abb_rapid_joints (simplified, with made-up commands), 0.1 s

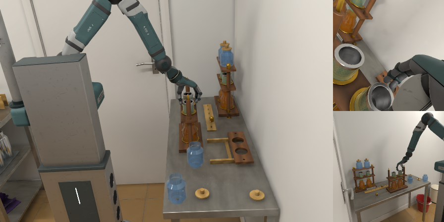R joints 73 35 123 -15 2, 222 -478 239, 2 1 -100, 27 -96 -1, 58, tips 15 9 125, 24 82 125, 6 81 126. Torso joints 781. Base. Camera -1138 -473 847, 90 7 -43, 4 -100 -9
MoveAbsJ [73.1,34.6,123.4,-14.7,1.7], v10, fine, tool0;
g_MoveTo 58.2;
Set_thumb [15.3,8.6,124.7];
Set_index [24.0,82.4,125.5];
Set_middle [6.4,81.3,125.5];
Set_torso [781.2];
Set_base [0.0,0.0,0.0];

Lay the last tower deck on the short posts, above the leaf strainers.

MoveAbsJ [74.3,33.1,120.8,-10.6,2.1], v200, fine, tool0;
g_MoveTo 89.2;
Set_thumb [15.3,-5.3,124.6];
Set_index [24.0,98.8,125.5];
Set_middle [6.3,98.7,125.5];
Set_base [0.2,0.0,0.0];
